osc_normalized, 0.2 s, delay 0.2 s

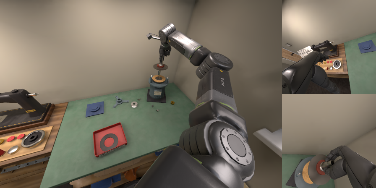R 473 -678 361, 0 0 -100, 51 -86 0, 15, tips 15 30 124, 24 59 125, 5 60 126, -10 43 55, -22 42 51. L 531 146 418, 0 0 -100, -100 0 0, 96, tips 15 12 123, 21 -106 124, 4 -106 125, -13 -107 122, -28 -104 102. Base. Head -44 40. Camera 58 -62 652, 54 -53 -65, -69 -72 1

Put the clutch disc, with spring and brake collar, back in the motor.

[-0.001, -0.001, -0.146, 0.000, 0.000, 0.000, 0.99, 0.000, 0.000, 0.000, 0.000, 0.000, 0.000, 0.000, 0.000, 0.000, 0.000, 0.000, 0.000, 0.000, 0.000, 0.000, 0.000, 0.000, 0.000, 0.000, 0.000, 0.000, -1.00, 0.000, 0.000, 0.000, 0.000, 0.000, 0.000, 0.000, 0.000, 0.000, 0.000, 0.000, 0.000, 0.000, 0.000, 0.000, 0.000, 0.000, 0.000, 0.000, 0.000]
